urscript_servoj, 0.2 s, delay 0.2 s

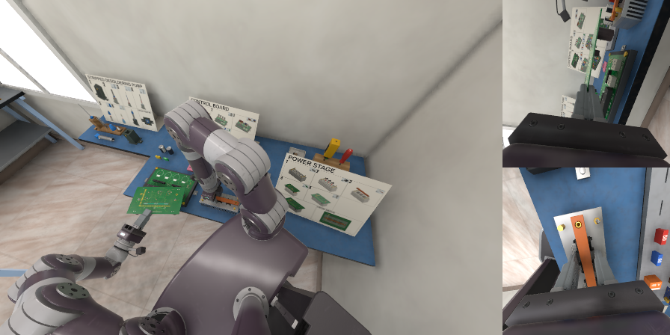R joints -2 25 45 108 4 1 152, 329 -178 74, 0 0 -100, 44 -90 0, 32. L joints 15 68 42 61 -86 -90 98, 482 72 115, 33 -95 1, 1 0 -100, 2. Torso joints 763. Base. Head -49 57. Camera -11 -52 845, 35 -41 -84, -75 -66 0
servoj([-0.0384, 0.4435, 0.7940, 1.8903, 0.0679, 0.0156, 2.6598]) # right
rq_move(168) # right
servoj([0.2650, 1.1882, 0.7404, 1.0594, -1.5026, -1.5671, 1.7151]) # left
rq_move(250) # left
set_torso([0.763])
set_base([0.000, 0.000, 0.0000])
set_head([-0.8512, 1.0003])

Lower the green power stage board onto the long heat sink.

servoj([-0.0367, 0.4017, 0.7536, 1.9415, 0.0235, 0.0476, 2.7024]) # right
rq_move(63) # right
servoj([0.2629, 1.1854, 0.7447, 1.0633, -1.5000, -1.5713, 1.7093]) # left
rq_move(255) # left
